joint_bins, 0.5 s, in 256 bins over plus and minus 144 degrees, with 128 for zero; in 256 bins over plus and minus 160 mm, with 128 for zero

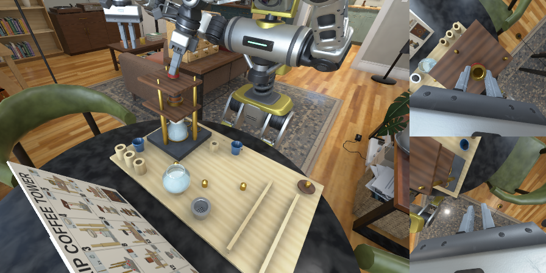R joints 127 69 -101 99 -73 112 -9, 386 -369 1104, 0 0 -100, 66 -75 0, 17. L joints 130 -3 -105 89 -57 59 26, 375 -151 1070, 18 -29 -94, -85 -52 0, 33. Torso joints 377. Base. Camera 792 312 1296, -61 -47 -64, -64 77 4

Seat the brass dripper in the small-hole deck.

128 128 128 128 128 128 128 40 128 128 128 128 128 128 128 110 128 128 128 128
